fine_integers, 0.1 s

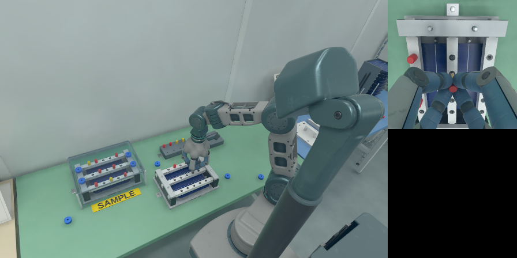R 419 9 112, 0 0 -100, -69 72 0, 8, tips 0 -13 157, 14 0 157, 0 14 158, -13 0 157. Base. Camera -150 453 921, 62 -45 -64, -52 -85 10
41892,947,11188,11709,-29140,-47,772,0,-1298,15691,1394,0,15723,0,1374,15751,-1274,0,15740,0,0,0

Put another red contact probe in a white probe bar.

42025,967,10881,11693,-29101,-166,0,0,-881,15501,663,0,15356,0,535,15299,-547,0,15371,0,1,-1
